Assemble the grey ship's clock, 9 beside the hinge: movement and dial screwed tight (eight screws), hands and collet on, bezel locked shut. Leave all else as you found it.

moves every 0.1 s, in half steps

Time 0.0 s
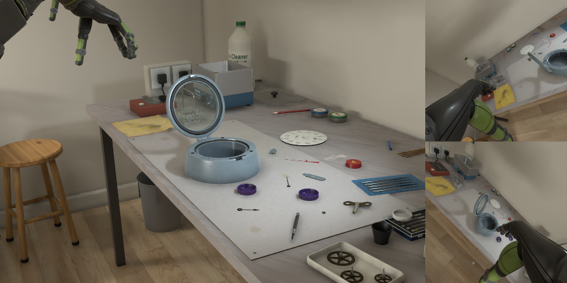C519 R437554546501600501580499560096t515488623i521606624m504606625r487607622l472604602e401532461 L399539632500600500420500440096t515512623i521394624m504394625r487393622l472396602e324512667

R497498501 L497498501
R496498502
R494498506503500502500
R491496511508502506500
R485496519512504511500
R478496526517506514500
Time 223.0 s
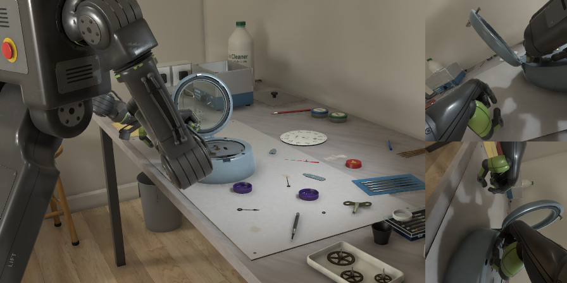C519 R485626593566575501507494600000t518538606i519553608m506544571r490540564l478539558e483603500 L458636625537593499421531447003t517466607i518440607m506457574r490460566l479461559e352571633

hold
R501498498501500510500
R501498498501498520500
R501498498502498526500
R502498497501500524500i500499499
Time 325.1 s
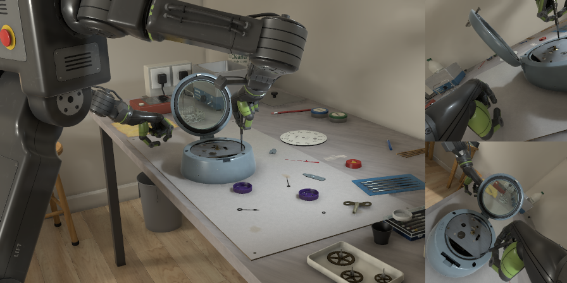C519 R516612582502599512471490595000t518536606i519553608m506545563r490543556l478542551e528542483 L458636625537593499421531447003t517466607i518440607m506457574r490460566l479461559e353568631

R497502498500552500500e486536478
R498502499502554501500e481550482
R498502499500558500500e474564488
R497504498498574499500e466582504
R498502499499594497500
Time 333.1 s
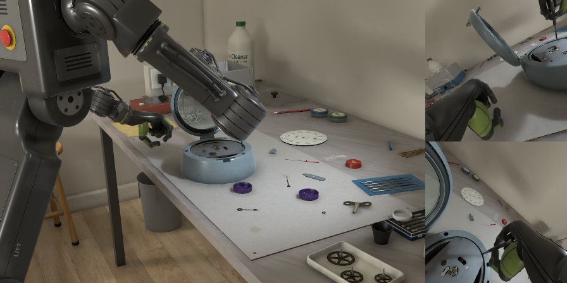C519 R516611582513599499589489543000t519536606i519553608m507545562r490543556l478542551e512576498 L458636625537593499421531447003t517466607i518440607m506457574r490460566l479461559e353568631

R501496496501398503500t501507497i501494497
R498498496501394503500t501508496i501493496
R498498499501396503500t501510495i502491494
R497496501503404502500t501511495i502490494e534416463
R499494502503420502500t501512494i502489493
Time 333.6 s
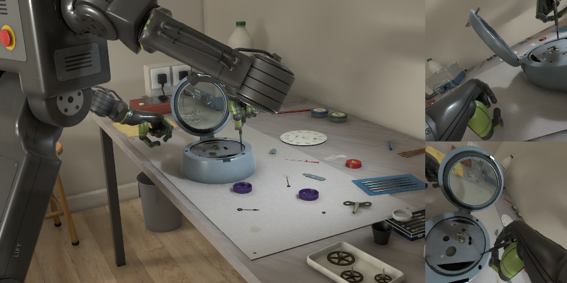C519 R516611582508599508517491598000t519536606i519553608m507545562r490543556l478542551e522556480 L458636624537593499421531447003t517466607i518440607m506457574r490460566l479461559e353568631

R502494501503434502500
R502494501502440501500t502512493i502488492
R503494499502440501500
R498496499502440501500
R496496502502438501500
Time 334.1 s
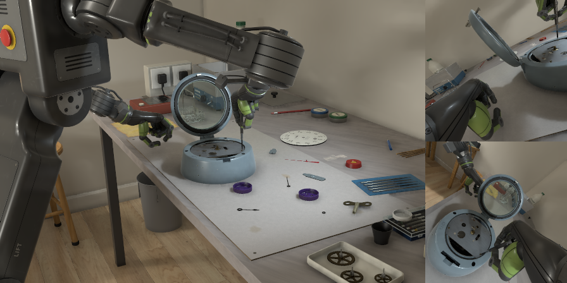C519 R516611582501599511461490591000t519536606i519553608m507545562r490543556l478542551e526549482 L458636625537593499421531447003t517466607i518440607m506457574r490460566l479461559e353568631

R496496502500430500500e504512548
R494496501500412500500t501511494i502490493
R496498499502400501500t501512493i502488492
R494498501502396501500e495510612
R496496499500396500500i501488492
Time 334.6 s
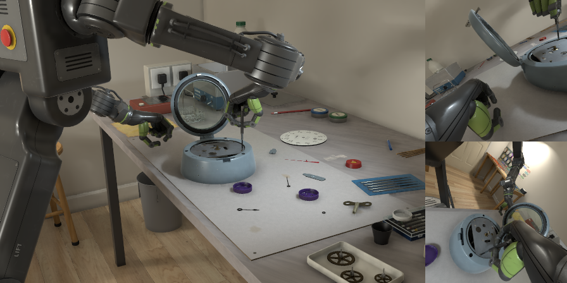C519 R515611582492599509406489534000t519536606i521553608m507545562r490543556l478542551e526553503 L458636625537593499421531447003t517466607i518440607m506457574r490460566l479461559e353568631

R497496501498394499500
R497496498498414499500
R497494498498456499500
Rt501511494i501489493
R501498496498498499500t501507497i500493496
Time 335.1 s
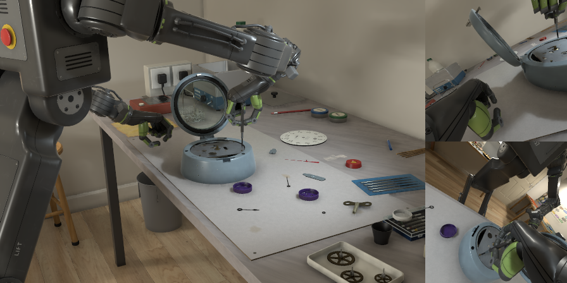C519 R515610582488599503404489476000t518536606i520553608m507545562r490543556l478542551e522552522 L458636625537593499421531447003t517466607i518440607m506457574r490460566l479461559e353568631

R499498497t501505497i500494496
hold
Ri501495497
hold
hold
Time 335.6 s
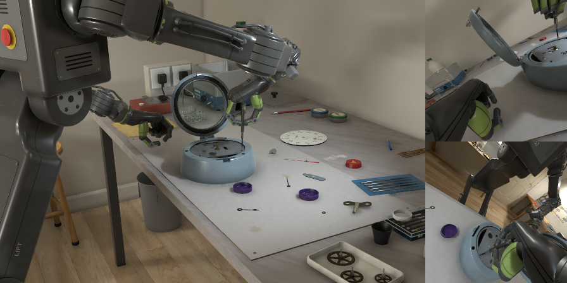C519 R515610582488599502404489476000t518535606i519553608m507545562r490543556l478542551e522552522 L458636625537593499421531447003t517466607i518440607m506457574r490460566l479461559e353568631

R497502498501500498500
R496506499501500496500
R496506499
R496504499501502498500
R498500499501512498500
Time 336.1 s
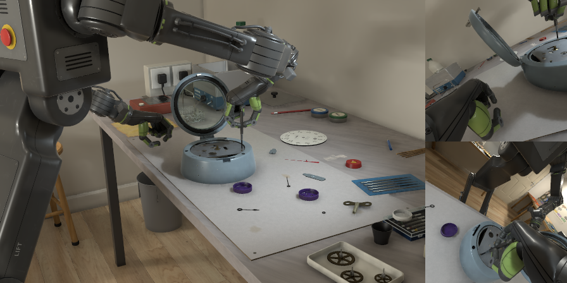C519 R515612582491600503403491477000t519536606i519553608m507545562r490543556l478542551e522552522 L458636625537593499421531447003t517466607i518440607m506457574r490460566l479461559e353568631

R499500497500524500500t500506498i501494497
R499500497500546500500i501495497e512500453
R499500497500570500500i501494497
R501500496500588500500t501508497i501493496
R502500497501598498500t502509496i502492495
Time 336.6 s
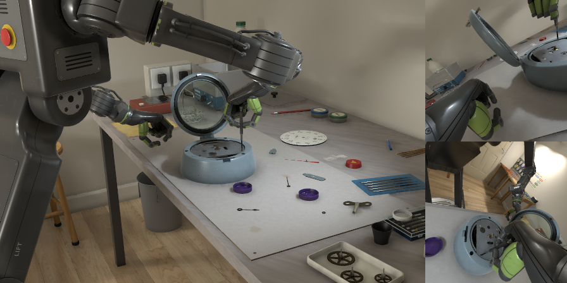C519 R515612582494600507407492535000t518536606i519553608m507545562r490543556l478542551e525553506 L458636625537593499421531447003t517466607i518440607m506457574r490460566l479461559e353568631

R502500497501602498500t501510495i502491494e508488395
R499500497503600499500t501512494i502489493
R499500497502588501500i501488492
R499498497502572501500
R498498499500564500500i502488493
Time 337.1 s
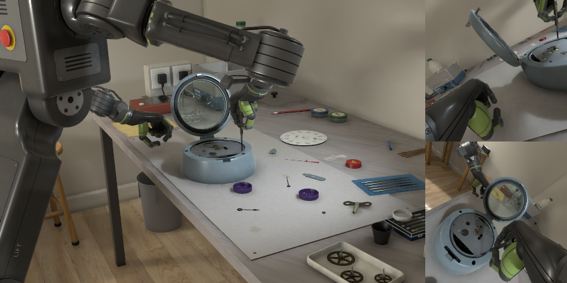C519 R516612582502600509461492592000t518536606i519553608m507545562r490543556l478542551e526548485 L458636625537593499421531447003t517466607i518440607m506457574r490460566l479461559e353568631

R497498498500562500500e492506473
R496500499500562500500t502511494i502490493e482534476
R498500499501564498500t502512493i502488492e475554483
R498500499501570498500e466574494
R498500499498586499500
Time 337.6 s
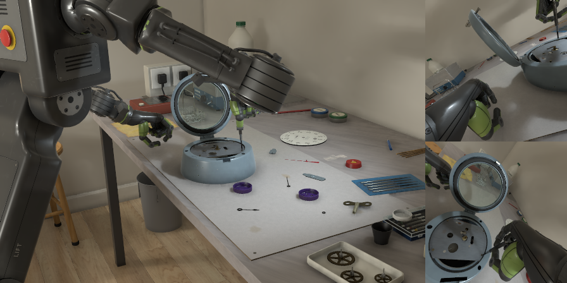C519 R516612582507600507522492597000t518536606i520553608m507545562r490543556l478542551e521558479 L458636624537593499421531447003t517466607i518440607m506457574r490460566l479461559e353568631

R501500498498600499500
R503500499499606497500
R500500500499606497500
R498500499498606499500
R497500498498590499500
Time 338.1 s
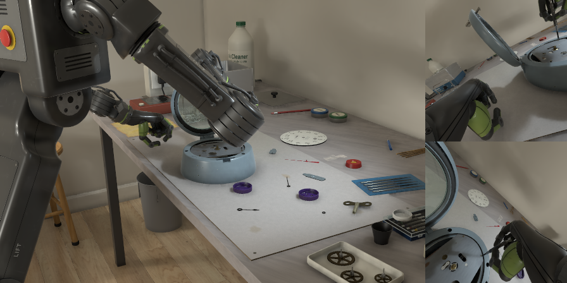C519 R517612582509600500592491538000t518536606i520553608m507545562r490543556l478542551e509579496 L458636625537593499421531447003t517466607i518440607m506457574r490460566l479461559e353568631

R494498498497548498500
R497498498
Rt502510495i501491494
Rt501506497i500494496
Ri500495497
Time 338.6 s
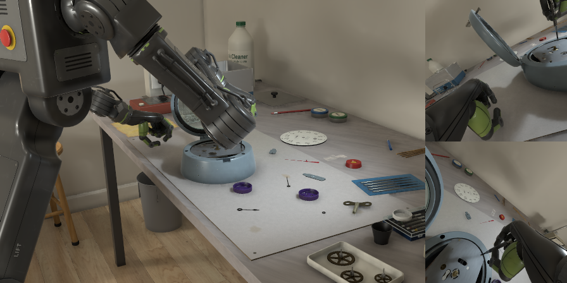C519 R516612581510599497596491525000t518536606i519553608m507545562r490543556l478542551e505583503 L458636625537593499421531447003t517466607i518440607m506457574r490460566l479461559e353568631

hold
hold
R498496499
R498490499500498500500
R500490500500466500500
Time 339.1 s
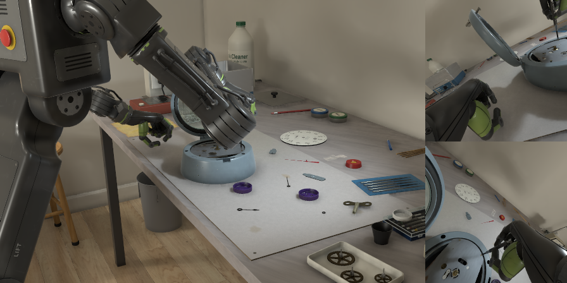C519 R516611582510599497595491529000t518536606i519553608m507545562r490543556l478542551e505582503 L458636625537593499421531447003t517466607i518440607m506457574r490460566l479461559e353568631

R501494498502424501500
R501498496502402501500i501493496e553436403
R498498496502396501500t501508496
R498498499502396501500t501509495i502491494
R497498501501400503500t501511495i502490494m500500501
